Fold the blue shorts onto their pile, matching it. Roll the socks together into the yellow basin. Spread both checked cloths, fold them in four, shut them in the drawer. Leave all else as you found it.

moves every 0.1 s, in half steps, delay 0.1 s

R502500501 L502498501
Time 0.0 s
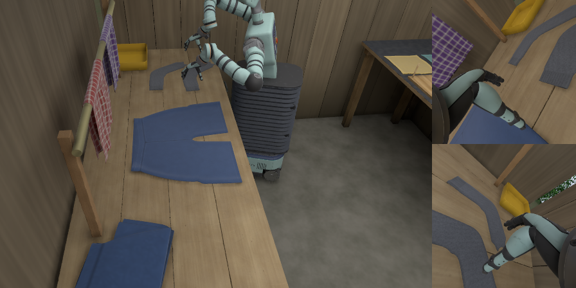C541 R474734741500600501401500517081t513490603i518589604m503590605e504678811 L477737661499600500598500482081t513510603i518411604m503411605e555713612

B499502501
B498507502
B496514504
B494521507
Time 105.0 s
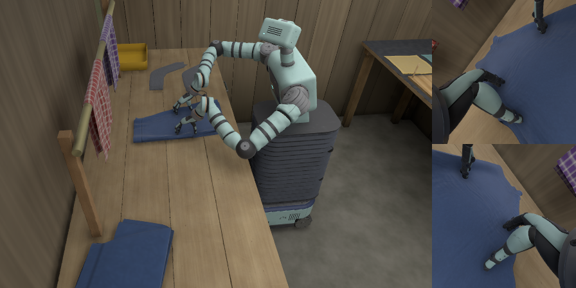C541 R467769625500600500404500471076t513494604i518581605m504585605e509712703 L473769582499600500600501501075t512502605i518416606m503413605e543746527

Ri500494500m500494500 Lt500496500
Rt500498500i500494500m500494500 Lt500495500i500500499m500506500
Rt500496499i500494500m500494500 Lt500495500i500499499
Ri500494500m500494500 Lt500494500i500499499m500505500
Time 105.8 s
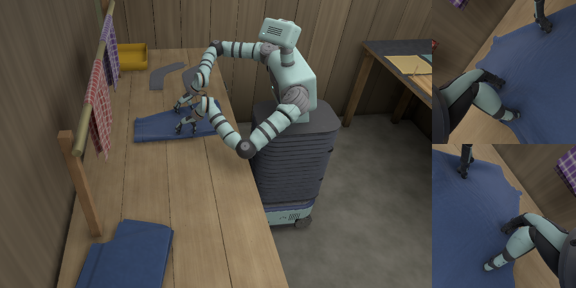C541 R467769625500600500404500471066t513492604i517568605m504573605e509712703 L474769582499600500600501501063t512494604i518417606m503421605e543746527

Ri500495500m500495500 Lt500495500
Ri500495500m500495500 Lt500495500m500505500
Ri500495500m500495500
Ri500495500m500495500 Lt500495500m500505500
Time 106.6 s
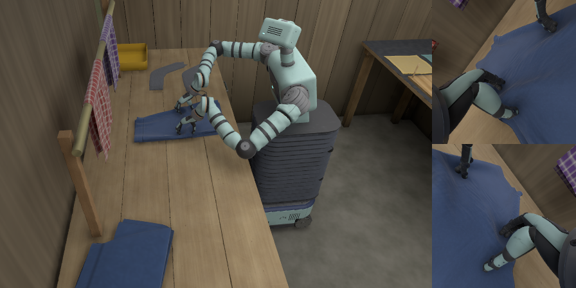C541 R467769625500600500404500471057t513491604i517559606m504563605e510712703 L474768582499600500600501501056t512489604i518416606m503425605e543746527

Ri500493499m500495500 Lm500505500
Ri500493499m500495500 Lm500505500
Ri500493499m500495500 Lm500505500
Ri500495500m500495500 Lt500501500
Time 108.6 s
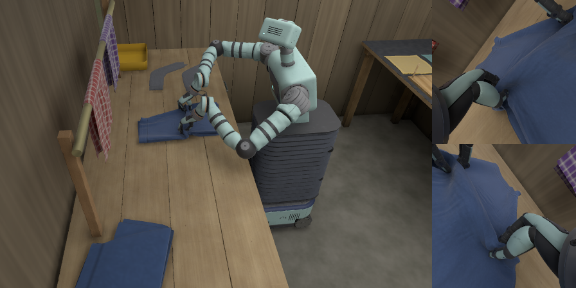C541 R467769624500600500404500471003t514514606i516527599m504532599e509712703 L474768582499600500600501501000t516452596i517440605m504444606e543746527

Rt503537485 Lt501485491m500517493
Rt503537484
hold
hold
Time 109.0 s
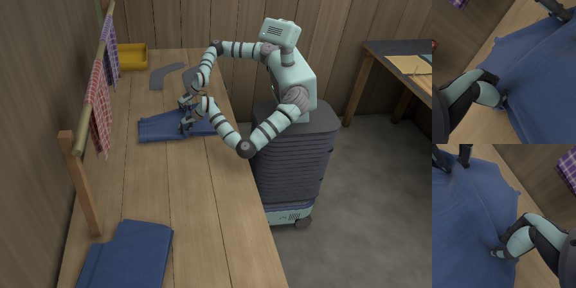C541 R467769624500600500404500471002t514515604i516528599m504530600e509712703 L474768582499600500600501501000t516452597i517440605m504444606e543746527

R500502500
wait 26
R500496500 L501500498
R500490500 L501494498
R500482500 L502486501m500517493
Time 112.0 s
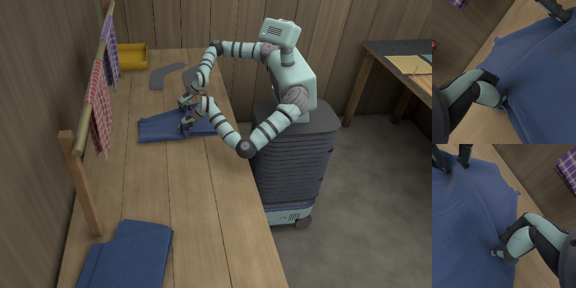C541 R467768624500600500404500471001t514515604i516529599m504530600e509711703 L474768582500600500600500501000t516453597i517440605m504445606e543745527

R502476501 L502476501t501484490m500517493
R503474499 L503472499i500520493
R503474499 L503474499
R503474499 L502474501
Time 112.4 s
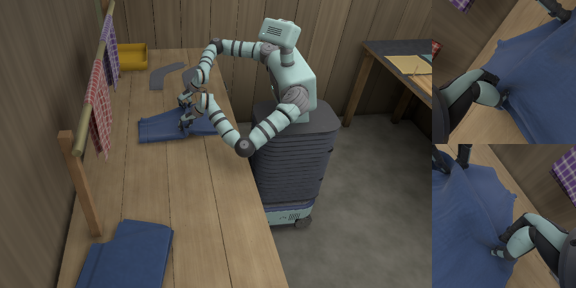C541 R467762624500600500404500471001t514516604i516529600m504530601e509708703 L474763582500600500600500501000t516453597i517440605m505445606e541743526

R502472501 L502472501
R502474501 L502474501
R502474501 L502474501
R502474501 L502474501t501483489
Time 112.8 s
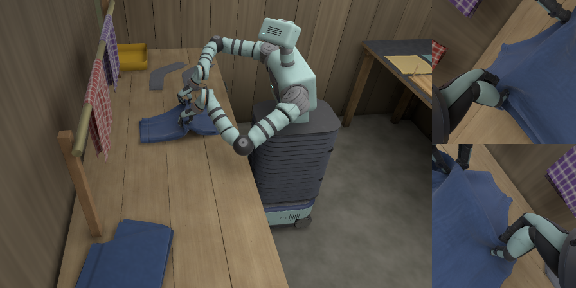C541 R467757624500600500404500471001t514516604i516529600m504530601e510705704 L474757582500600500600500501000t516453597i517440605m505445606e540740526

R502474501 L503474499
R503480499 L503478499
R503486499 L502484501
R502492501
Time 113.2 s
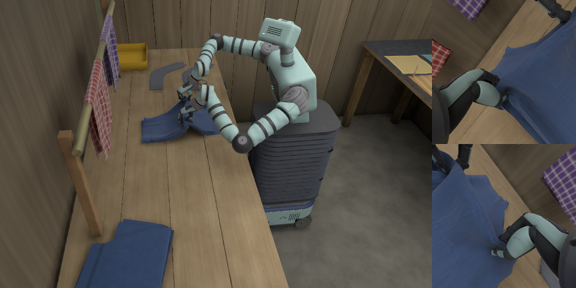C541 R467752624500600500404500471001t514516604i516529600m504530601e510703704 L474752582500600500600500501000t516453597i517440605m505445606e538737526

hold
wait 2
L503498499
hold
L502500501
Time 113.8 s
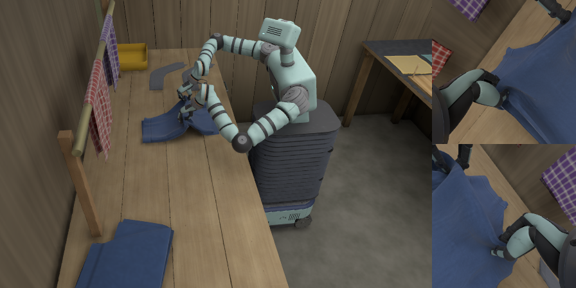C541 R467752625500600500404500471001t514516604i516529600m504530601e510702704 L474752582500600500600500501000t516453597i517440605m505445606e538737526

R503504499 L502504501
R503510499 L503510499
R502516501 L503516499
R502520501 L502520501
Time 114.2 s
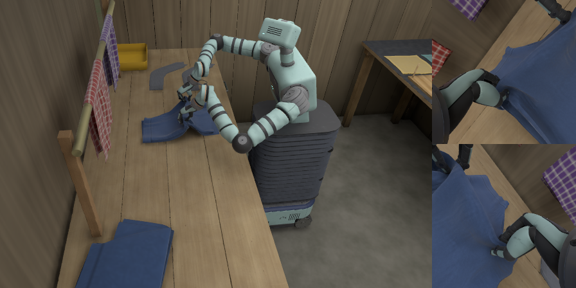C541 R467754624500600500404500471001t514516604i516529600m504530601e510704704 L474754582500600500600500501000t516453597i517440605m505445606e539738526

R502522501 L502522501
R502522501 L503522499
R502522501 L503522499
R502522501e499508497 L502524501
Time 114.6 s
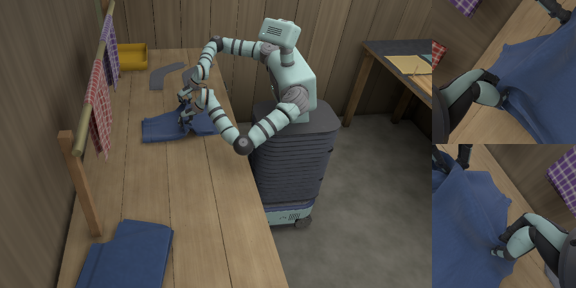C541 R467759624500600500404500471001t514516604i516529600m504530601e509707703 L474759582500600500600500501000t516453597i517440605m505445606e540741526

R502524501 L502524501
R503522499 L502522501
R503522499 L502522501
R500522500 L502522501
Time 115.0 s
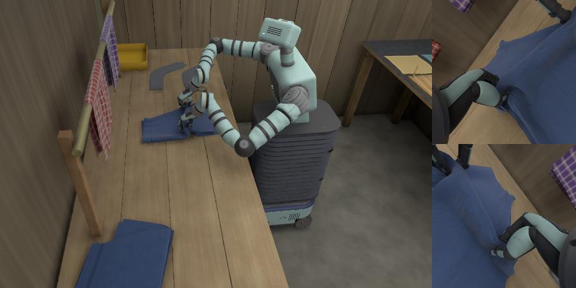C541 R467764624500600500404500471001t514516604i516529600m504530601e509709703 L474764582500600500600500501000t516453597i517440605m505445606e542743526

R502520501 L502518501
R502514501 L501514498
hold
R500506500
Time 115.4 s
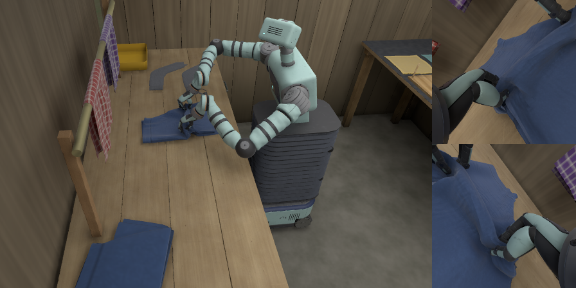C541 R467766625500600500404500471001t514516604i516529600m504530600e509711703 L474766582499600500600501501000t516453597i517440605m505445606e543745527

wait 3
Rt503535487
Rt501526493i500501500m499508503
R497504501t499502501i502528508m498532507
Rt499484500i504547506m499545505
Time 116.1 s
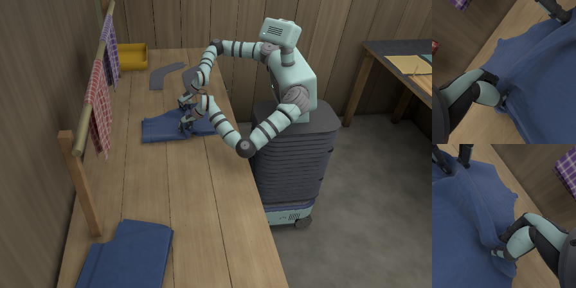C541 R467767624500600500404500471003t514517604i517531601m504535602e509711703 L474766582499600500600501501000t517453597i517440605m505445606e543745527

Rt499478500i500547503
Rt499478498i498531497
Rt500485497i498512497m501510498
Rt500490497i499502499m500506499
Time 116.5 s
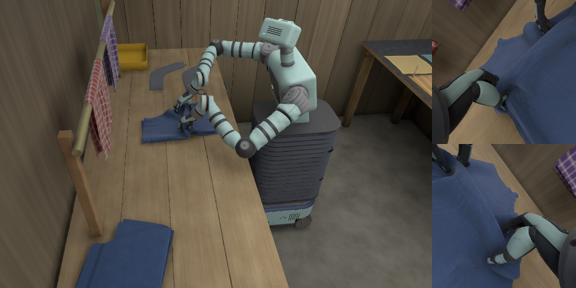C541 R467767625500600500404500471069t513497604i518581605m503576606e509711703 L473766582499600500600501501000t517453597i517440605m505445606e543745527

Rt500497499
Rt500504501i500499501
R498498499t500506502
Rt500505501
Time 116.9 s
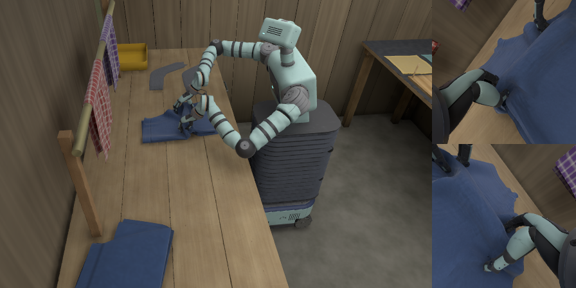C541 R467767625500600500404500471075t513494603i518581605m503581605e509711703 L474766582499600500600501501000t517453597i517440605m505445606e543745526

R498500499t500503501
hold
R498500499
hold
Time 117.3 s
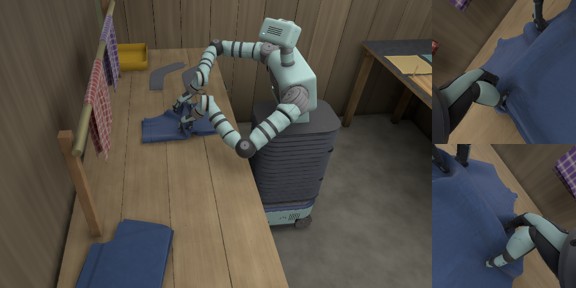C541 R466767624500600500404500471071t513497604i518581606m503581605e509711702 L474766582499600500600501501000t517453597i517440605m505445606e543745526

hold
R500500500
R498500499
hold
R498500499
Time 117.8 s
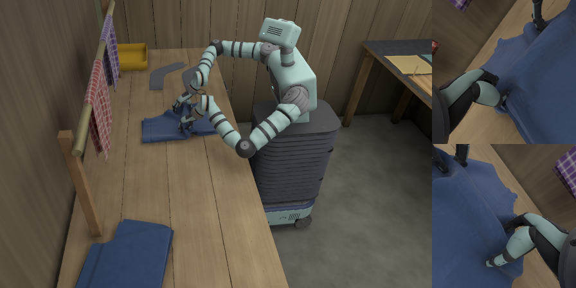C541 R466767624500600500404500471071t513498605i518581606m503581605e509711702 L474766582499600500600501501000t517453597i517440605m505445606e543745526

hold
hold
R498500499
hold
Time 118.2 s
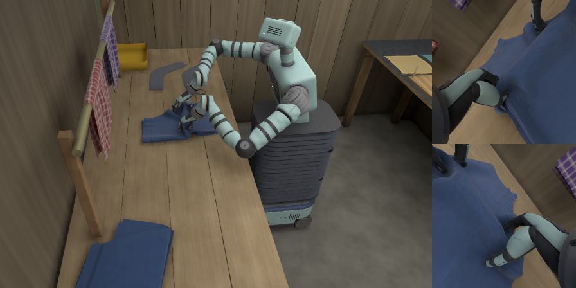C541 R465767624500600500404500471071t513498605i518581606m503581605e509711702 L474766582499600500600501501000t517453597i517440605m505445606e543745526

hold
R500500500
R498500499
R498500499
R498500499
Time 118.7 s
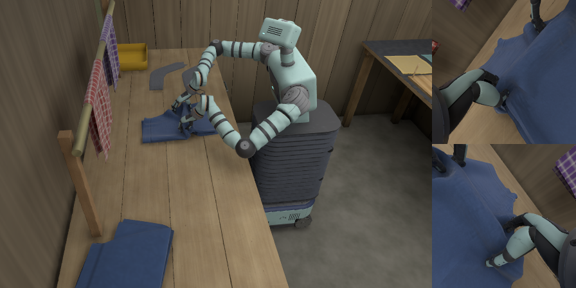C541 R465767624500600500404500471071t513498605i518581606m503581605e509711702 L474766582499600500600501501000t517453597i517440605m505445606e543745526

hold
hold
hold
Rt500505500i500496500m500495500
R500500500
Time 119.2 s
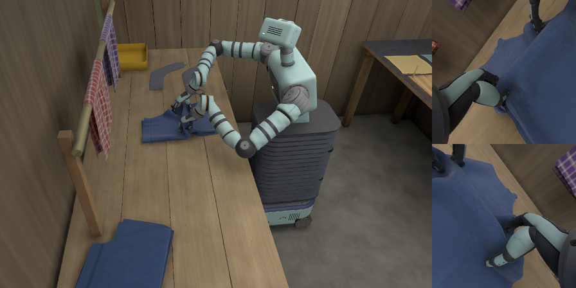C541 R464767624500600500404500471068t513499605i518580606m503580605e509711702 L474766582499600500600501501000t517453597i517440605m505445606e543745526

Ri500496500m500495500
Rt500504500i500496500m500495500
Rt500504500i500496500m500495500
Rt500504500i500496500m500495500
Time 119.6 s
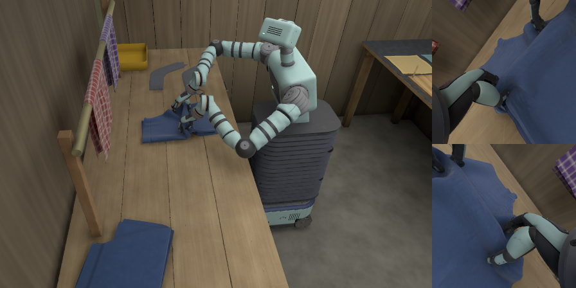C541 R464767624500600500404500471057t513504605i518574606m503573605e509711702 L474766582499600500600501501000t517453597i517440605m505445606e543745526

Rt500504500i500496500m500495500
Rt500504500i500496500m500495500
Rt500504500i500496500m500495500
Rt500504500i500495500m500495500
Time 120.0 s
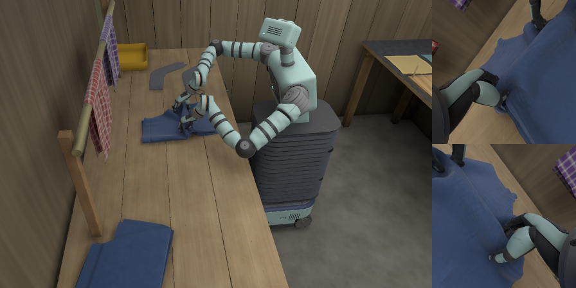C541 R464767624500600500404500471047t513508605i518569606m503567605e509711702 L474766582499600500600501501000t517453597i517440605m505445606e543745526

R500500500t500504500i500495500m500495500
Rt500504500i500495500m500495500
Rt500504500i500495500m500495500
Rt500504500i500494500m500495500
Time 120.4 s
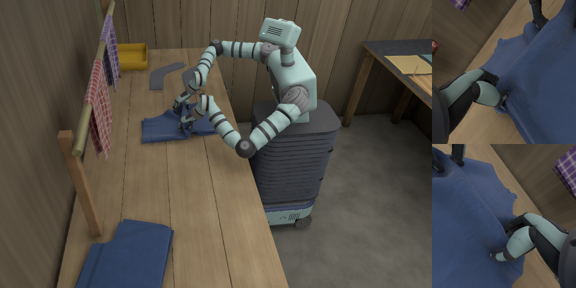C541 R464767624500600500404500471037t513512605i518563606m503561605e509711702 L474766582499600500600501501000t517453597i517440605m505445606e543745526

Rt500505500i500494500m500495500
Rt500505500i500494500m500495500
Rt500505500i500494500m500495500
Rt500505500i500494500m500495500
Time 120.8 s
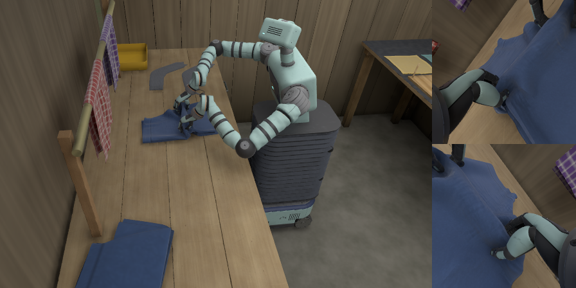C541 R464767624500600500404500471026t513517605i518556606m503554605e509711702 L474766582499600500600501501000t517453597i517440605m505445606e543745526

Rt500506500i500494500m500495500
Rt500506500i500494500m500495500
Rt500507500i500494500m500495500
Rt500507500i500493500m500495500
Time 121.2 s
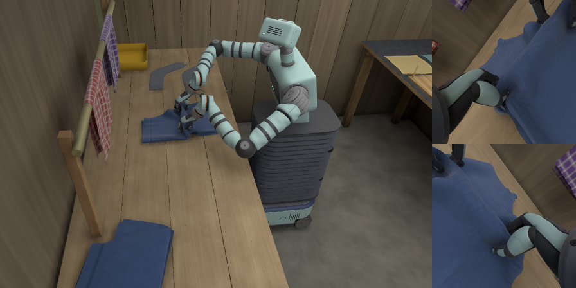C541 R464767624500600500404500471014t513522605i518549606m503549606e509711702 L474766582499600500600501501000t517453597i517440605m505445606e543745526

Rt500508499i500493499m500494499
Rt500509499i500492498m500494499
Rt500505499i500493498m500493499
hold
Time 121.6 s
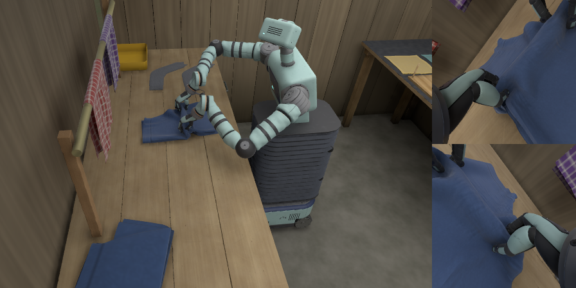C541 R464767624500600500404500471009t513522606i518544606m503545606e509711702 L474766582499600500600501501000t517453597i517440605m505445606e543745526

Rm500493499
Rt502522494i499491496m501494497
Rt504536486i497482491m501490494
Rt506545476i496476485m502487490
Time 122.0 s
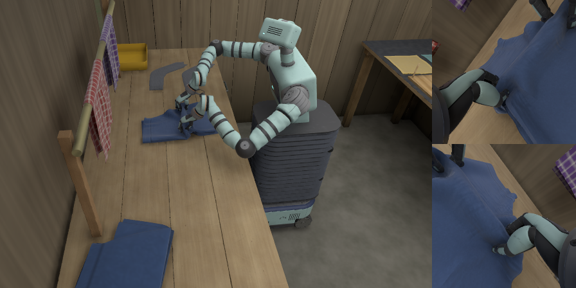C541 R464767624500600500404500471006t513523606i519542605m502543606e509711702 L474766582499600500600501501000t517453597i517440605m505445606e543745526

hold
R498502499t505543476i496475485m503487492
hold
R498502499
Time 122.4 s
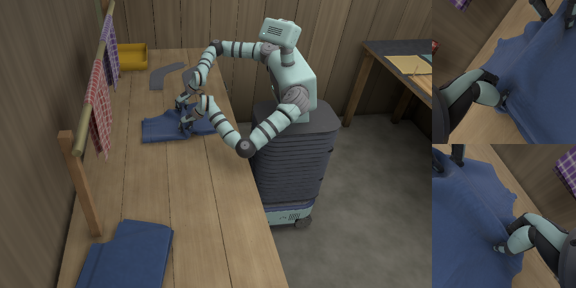C541 R464767624500600500404500471005t513525605i518542605m504543606e509711702 L474766582499600500600501501000t517453597i517440605m505446606e543745526

R498502499t505542477m501485491
R498502499
R498502499
R498502499
